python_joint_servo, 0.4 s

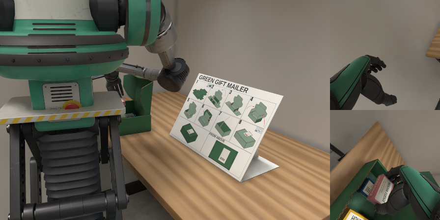R joints 31 31 -47 95 9 -76 31, 523 -190 887, -1 -34 -94, 99 12 -6, 69, tips 15 4 124, 21 88 125, 5 88 125, -12 87 121, -28 86 109. L joints 47 34 -19 116 29 -92 12, 545 220 1220, 33 16 -93, -92 26 -28, 80, tips 15 1 124, 21 -94 125, 4 -94 125, -12 -95 122, -28 -95 107. Torso joints 370. Base. Camera -720 -62 1265, 91 -27 -32, -28 -96 1
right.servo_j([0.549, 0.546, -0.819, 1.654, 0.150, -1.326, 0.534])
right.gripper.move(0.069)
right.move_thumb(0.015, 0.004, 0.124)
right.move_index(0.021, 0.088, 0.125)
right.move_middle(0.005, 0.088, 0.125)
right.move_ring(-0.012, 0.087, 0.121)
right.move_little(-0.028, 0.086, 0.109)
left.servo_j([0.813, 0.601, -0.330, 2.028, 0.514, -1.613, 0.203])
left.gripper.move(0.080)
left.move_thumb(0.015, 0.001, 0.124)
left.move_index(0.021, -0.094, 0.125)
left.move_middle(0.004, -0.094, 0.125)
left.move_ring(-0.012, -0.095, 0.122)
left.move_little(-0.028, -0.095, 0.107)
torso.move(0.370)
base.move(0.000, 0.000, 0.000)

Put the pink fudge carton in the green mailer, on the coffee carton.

right.servo_j([0.493, 0.542, -0.820, 1.530, 0.124, -1.158, 0.560])
right.gripper.move(0.054)
right.move_thumb(0.015, 0.017, 0.124)
right.move_index(0.021, 0.082, 0.126)
right.move_middle(0.004, 0.083, 0.125)
right.move_ring(-0.013, 0.085, 0.121)
left.servo_j([0.811, 0.602, -0.330, 2.028, 0.514, -1.612, 0.203])
left.move_middle(0.004, -0.095, 0.125)
left.move_ring(-0.012, -0.094, 0.121)
